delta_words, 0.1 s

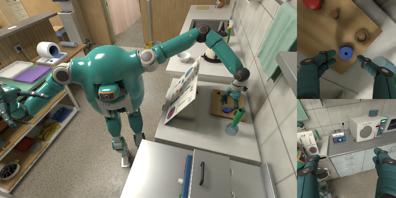R -492 405 389, 83 37 -41, -47 6 -88, 126, tips 0 -75 146, 12 74 147, -12 74 147. L 442 710 631, 1 100 -1, 24 -1 -97, 51, tips 0 34 146, 12 -33 147, -12 -33 147. Base. Camera 777, -5 70 72, 100 7 0

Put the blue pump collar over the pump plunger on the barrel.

R right 0 L right 1 down 16 near 1t500501500i500500500m500500500 B500500500
